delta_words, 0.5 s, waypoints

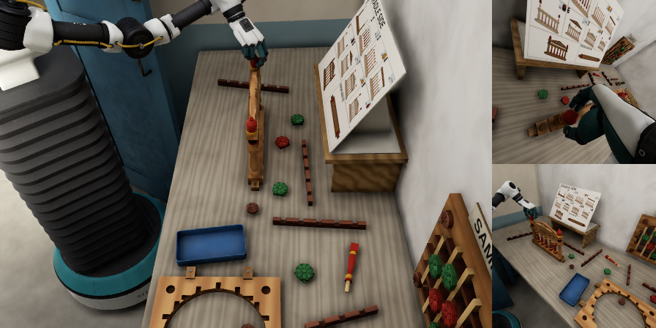R -23 783 1192, 0 100 0, 67 0 -74, 37, tips 15 21 124, 24 73 125, 6 73 125, -10 40 67, -21 39 60. Base. Camera 1024, -5 73 68, 100 6 0

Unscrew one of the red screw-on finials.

R right 0 close 11t500503500i500492500m500490500r500500499l500500499 B500500500
